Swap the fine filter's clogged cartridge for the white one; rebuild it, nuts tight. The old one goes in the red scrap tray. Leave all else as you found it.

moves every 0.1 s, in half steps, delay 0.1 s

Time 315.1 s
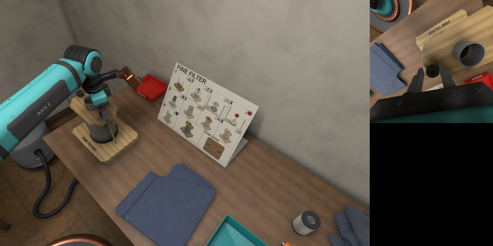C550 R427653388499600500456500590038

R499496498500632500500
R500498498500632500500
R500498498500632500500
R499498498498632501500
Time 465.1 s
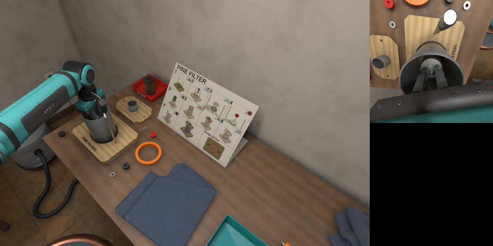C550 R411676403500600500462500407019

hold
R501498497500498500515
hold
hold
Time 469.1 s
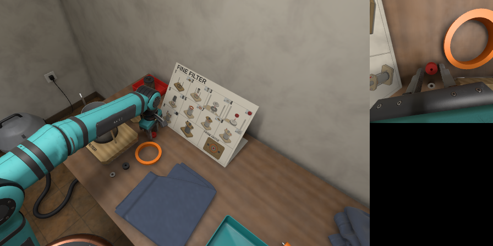C550 R466706405500600500452500412040

hold
hold
hold
R499498498500500500460
hold
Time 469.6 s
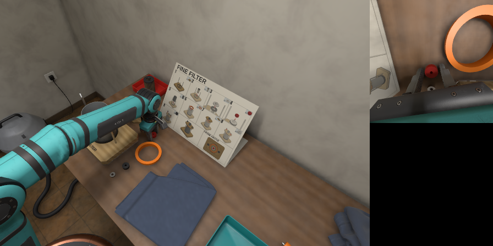C550 R466708405500600500452500412040

hold
hold
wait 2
R499470498
R499438498
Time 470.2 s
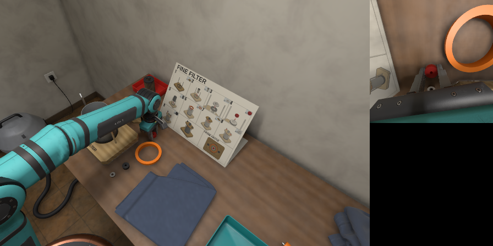C550 R466708405500600500452500412029

R497396499
R492372498
R478358498
R463362495
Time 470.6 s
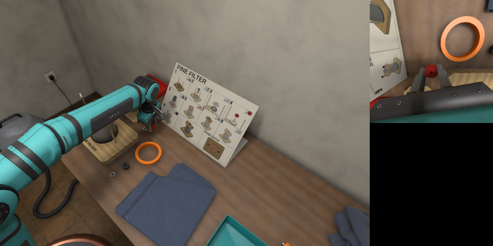C550 R465690405500600500452500412029

R450384496500492500500
R438406495500478500500
R421422497500446500500
R403430496498416501500
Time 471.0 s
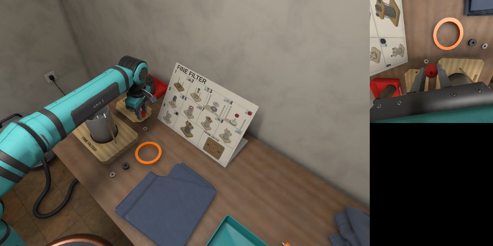C550 R456670405500600500459500409029

R381438492498392501500
R367448492498382502500
R362454492500378502500
R365458494500380502500
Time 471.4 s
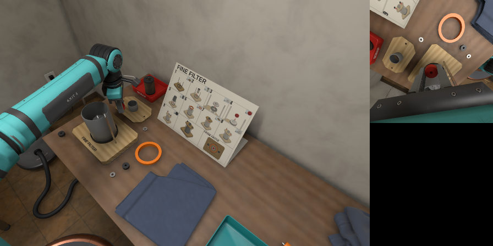C550 R435660404500600500524500403029

R382464492499396502500
R406472494499418502500
R436480496499444502500
R459486497500464500500
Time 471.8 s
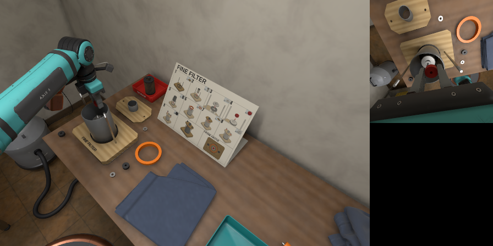C550 R415654403500600500576500435029

R478492497500480500500
R488496497500490500500
hold
hold
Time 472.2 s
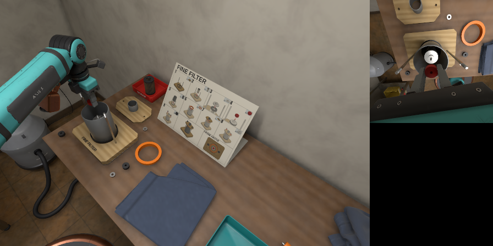C550 R411652403500600500584500445029

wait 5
R501496497
hold
hold
R501498497
hold
hold
R501518497
R501540497
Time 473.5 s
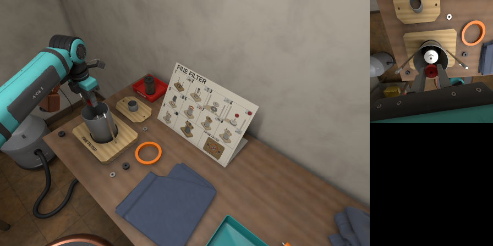C550 R411653403500600500584500445029

R501562497
R499568498
R498562497
R498550497
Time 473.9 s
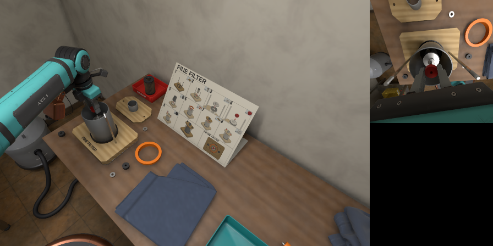C550 R411664403500600500584500445029

R499534496
R501524497
R501518497
R501516497
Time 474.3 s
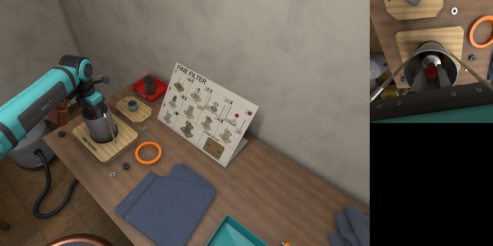C550 R411670403500600500584500445029

R501510497
hold
hold
R501502497500544500500
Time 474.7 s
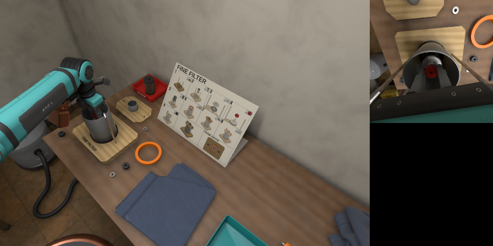C550 R411672403500600500584500446029

R501502497500590500500
R500502497500624500500
R503502497500630500500
R502502497500630500500
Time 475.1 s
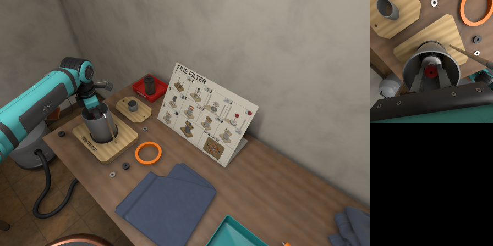C550 R411672403500600500544500410029

R501502496500630500500
R503502496500630500500
R502502496500630500500
R501502496500630500500
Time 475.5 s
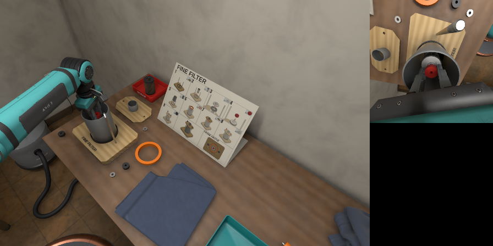C550 R411672403500600500465500406029

R503502496500630500500
R502502496500630500500
R501502496500630500500
R502502496500630500500
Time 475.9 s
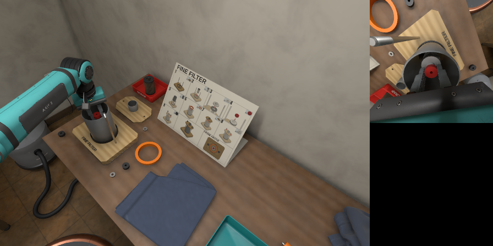C550 R411672403500600500408500461029

R501502496500632500500
R502502496500632500500
R502502496500630500500
R501502496500630500500
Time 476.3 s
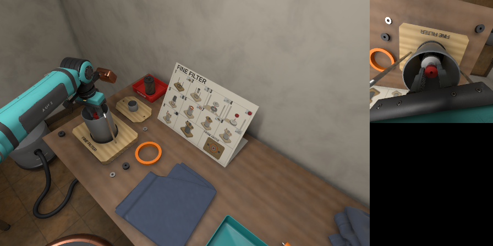C550 R411672403500600500409500541029

R500502496500630500500
R502502496500630500500
R501502496500630500500
R502502496500630500500
